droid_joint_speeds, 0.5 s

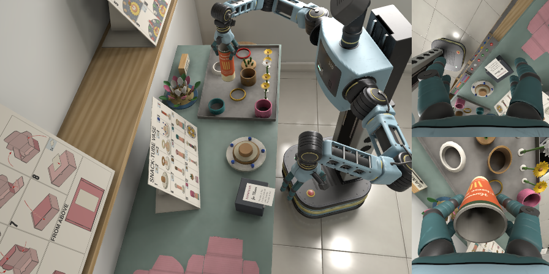R joints 82 65 -64 103 -90 109 81, 457 -326 240, 0 -1 -100, -72 69 -1, 52, tips 19 -34 131, 19 35 131, -19 35 131, -19 -35 131. L joints 116 88 -88 108 -80 115 39, 369 429 297, 0 0 -100, 96 28 0, 112, tips 19 66 131, 19 -66 131, -19 -66 131, -19 66 131. Torso joints 658. Base. Camera 643 913 1362, 0 -58 -81, -97 20 -14

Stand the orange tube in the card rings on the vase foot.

[0.38, -0.59, -0.42, -0.08, 0.17, -0.13, 0.51, 0.66, 0.000, 0.000, 0.000, 0.000, 0.000, 0.000, 0.000, 0.000, 0.000, 0.000, 0.000, 0.000, 0.00, 0.00, 0.01, 0.00, 0.00, 0.00, 0.00, 0.00, 0.000, 0.000, 0.000, 0.000, 0.000, 0.000, 0.000, 0.000, 0.000, 0.000, 0.000, 0.000, -0.001, 0.000, 0.000, 0.000]
